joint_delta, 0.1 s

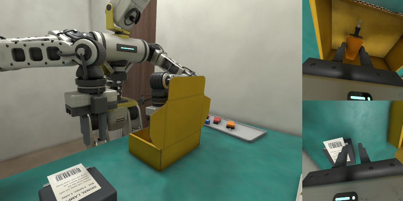R joints 56 66 -61 114 78 -93 44, 387 -299 945, -1 1 -100, 0 100 1, 30. L joints 60 5 -81 89 55 -95 81, 396 -48 871, 9 1 -100, -2 100 1, 38. Torso joints 454. Base. Camera 752 -455 1129, -70 68 -22, 69 72 3

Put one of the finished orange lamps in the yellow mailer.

R499501500500500501499500 L466499481465468548483484 B500500500
